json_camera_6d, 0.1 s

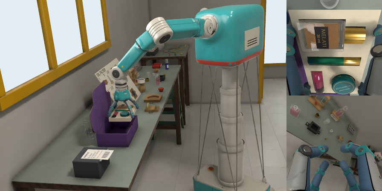R 307 -459 2387, -60 56 58, 37 -45 81, 36, tips 0 -24 123, 25 0 123, 0 25 123, -25 0 123. L -100 88 1617, 6 94 33, 82 -24 52, 126, tips 0 84 115, 85 0 115, 0 -84 116, -84 0 116. Base. Camera 685, -8 -95 -31
{"right": {"position": [0.307, -0.459, 2.387], "rotation": [-0.713, -0.699, -0.064, 0.367, -0.449, 0.815], "gripper": 0.036, "thumb": [0.000, -0.024, 0.123], "index": [0.025, 0.000, 0.123], "middle": [0.000, 0.025, 0.123], "ring": [-0.025, 0.000, 0.123]}, "left": {"position": [-0.100, 0.088, 1.617], "rotation": [-0.572, -0.236, 0.786, 0.818, -0.237, 0.524], "gripper": 0.126, "thumb": [0.000, 0.084, 0.115], "index": [0.085, 0.000, 0.115], "middle": [0.000, -0.084, 0.116], "ring": [-0.084, 0.000, 0.116]}, "base": [0.000, 0.000, 0.000]}

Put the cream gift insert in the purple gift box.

{"right": {"position": [0.307, -0.459, 2.387], "rotation": [-0.713, -0.699, -0.063, 0.367, -0.448, 0.815], "gripper": 0.036, "thumb": [0.000, -0.024, 0.123], "index": [0.025, 0.000, 0.123], "middle": [0.000, 0.025, 0.123], "ring": [-0.025, 0.000, 0.123]}, "left": {"position": [-0.116, 0.111, 1.577], "rotation": [-0.569, -0.234, 0.788, 0.820, -0.235, 0.522], "gripper": 0.126, "thumb": [0.001, 0.080, 0.118], "index": [0.075, 0.001, 0.120], "middle": [0.001, -0.071, 0.122], "ring": [-0.072, 0.001, 0.122]}, "base": [0.000, 0.000, 0.000]}
